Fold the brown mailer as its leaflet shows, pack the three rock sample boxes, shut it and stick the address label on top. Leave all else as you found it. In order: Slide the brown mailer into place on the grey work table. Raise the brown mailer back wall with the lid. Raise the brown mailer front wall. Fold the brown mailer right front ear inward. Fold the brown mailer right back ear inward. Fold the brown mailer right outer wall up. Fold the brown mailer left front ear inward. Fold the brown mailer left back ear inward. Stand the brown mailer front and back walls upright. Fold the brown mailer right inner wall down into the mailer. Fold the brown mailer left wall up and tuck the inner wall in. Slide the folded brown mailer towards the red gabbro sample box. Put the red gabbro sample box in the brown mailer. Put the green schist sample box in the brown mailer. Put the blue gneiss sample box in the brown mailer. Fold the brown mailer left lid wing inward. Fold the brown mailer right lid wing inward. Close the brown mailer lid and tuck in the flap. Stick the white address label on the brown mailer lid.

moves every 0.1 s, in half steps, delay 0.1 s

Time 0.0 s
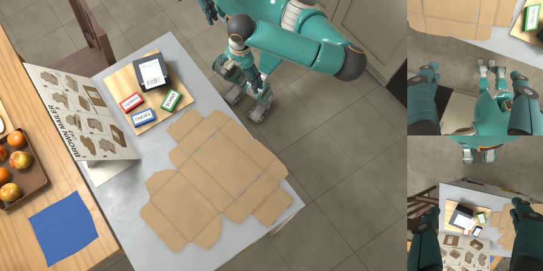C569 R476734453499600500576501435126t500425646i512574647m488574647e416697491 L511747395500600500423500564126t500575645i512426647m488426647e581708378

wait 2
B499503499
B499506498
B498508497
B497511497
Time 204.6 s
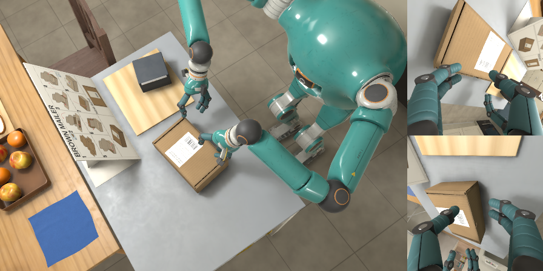C569 R468785384481588457574542552052t500464645i512533647m488533646e473718481 L487775343450586511419449529050t500534646i512467647m488467647e572753299

R455472527498498495500 L547486452519456495500
R457474528498498495500 L547486452519456495500
R457474528498500495500 L545486451517458496500
R457472528498500495500 L545488451517458494500
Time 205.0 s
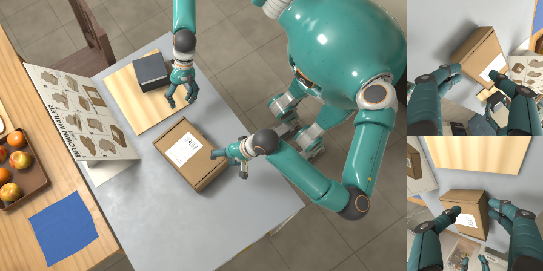C569 R459779390485588456576539552050t500465645i512533647m488533646e475719490 L498772332450586507413451493050t500534646i512467647m488467647e584752294

R457472528498500495500 L545486451519458495500
R457472528500500494500e507496516 L545488451519458495500
R455472525500500494500e506494511 L547488452519458495500
R455472525498500495500 L547486452519456497500
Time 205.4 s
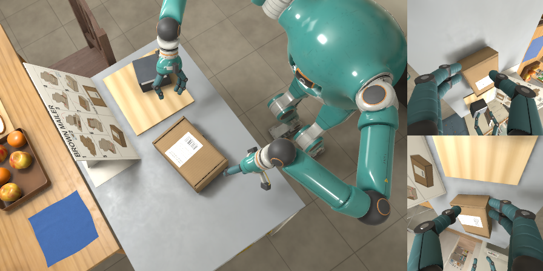C569 R449772396489589455577536552050t500465645i512533647m488533646e476720494 L508769321452587503420457459050t500534646i512467647m488467647e596749290

R457474528498500495500 L545486451519456497500
R459476527498498495500 L541486456517460496500
R474484516 L526492474510476496500
L508498490
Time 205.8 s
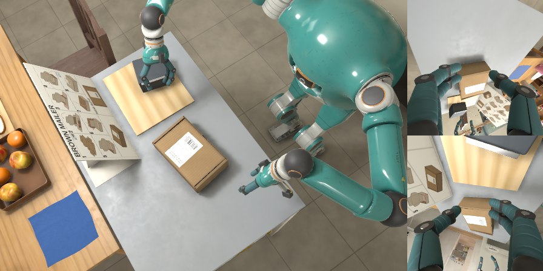C569 R440767402492588453578534552050t500465645i512533647m488533646e477720497 L517766311453588500436466431050t500534646i512467647m488467647e608746289

hold
hold
hold
hold
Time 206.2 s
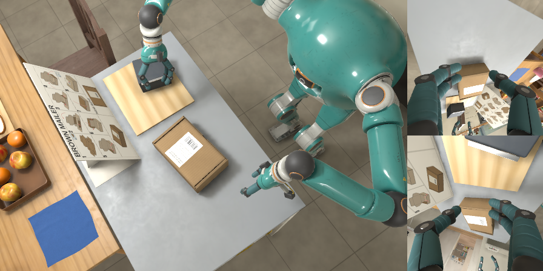C569 R440766402492588453578534552050t500465645i512533647m488533646e477720497 L518766311454589500436467431050t500534646i512467647m488467647e609745289

hold
hold
hold
hold
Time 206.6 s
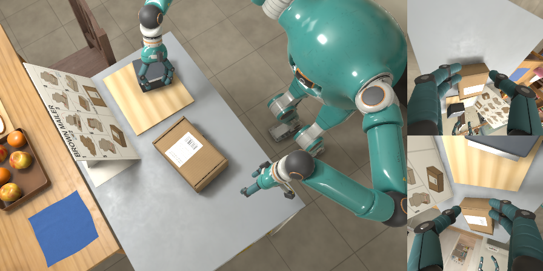C569 R440766402492588453578534552050t500465645i512533647m488533646e477720497 L518766311454589500436467431050t500534646i512467647m488467647e609745289

hold
hold
hold
hold
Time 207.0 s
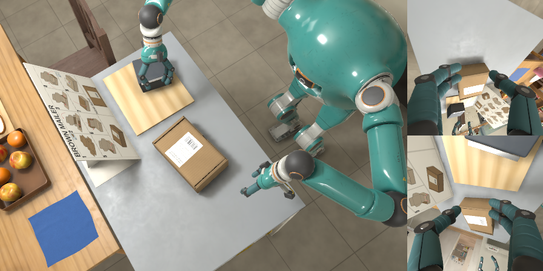C569 R440766402492588453578534552050t500465645i512533647m488533646e477720497 L518766311454589500436467431050t500534646i512467647m488467647e609745289

done
